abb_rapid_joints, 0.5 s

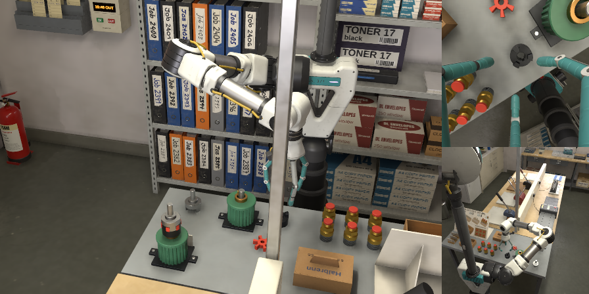R joints -54 141 61 115 -70 74 50, 422 -97 122, 0 0 -100, -96 -29 0, 78, tips 0 -45 199, 39 23 199, -39 22 199. Torso joints 316. Base. Camera 1693 -118 1077, -84 -12 -53, -14 99 0
MoveAbsJ [-54.2,140.6,61.4,114.6,-69.9,74.4,49.6], vmax, fine, tool0;
g_MoveTo 77.5;
Set_thumb [0.0,-45.2,199.0];
Set_index [39.3,22.7,199.4];
Set_middle [-38.9,22.5,199.4];
Set_torso [316.4];
Set_base [0.0,0.0,0.0];

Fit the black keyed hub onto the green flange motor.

MoveAbsJ [-57.9,140.1,55.7,116.6,-76.2,67.7,67.2], vmax, fine, tool0;
g_MoveTo 77.9;
Set_thumb [0.0,-44.7,199.0];
Set_index [39.6,22.8,199.4];
Set_middle [-38.6,22.3,199.4];
Set_base [-0.1,0.2,0.0];
